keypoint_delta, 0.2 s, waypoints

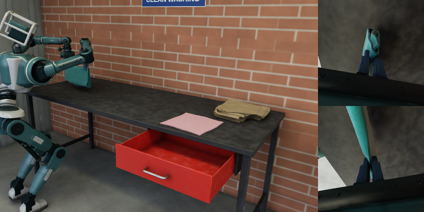R -566 378 2213, 0 100 0, 63 0 77, 7. L -750 381 2355, 0 100 0, 63 0 77, 9. Base. Camera 1377, 1 29 96, 100 -3 0

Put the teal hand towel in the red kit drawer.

R501500500502500503496500496 L501500500496500496502500503 B506473471
